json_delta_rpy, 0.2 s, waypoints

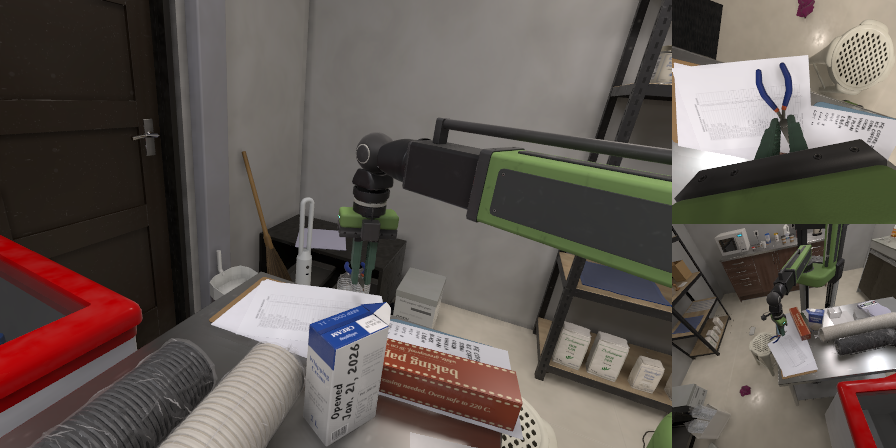R 635 219 902, 0 0 -100, -25 -97 0, 14. Camera 29 512 1263, 88 -33 -35, -32 -94 8

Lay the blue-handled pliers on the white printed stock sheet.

{"arm": {"position": {"x": -3.8, "y": -18.8, "z": -0.1}, "rotation": {"roll": 0.0, "pitch": 0.0, "yaw": -8.0}, "grip": 0.08}}
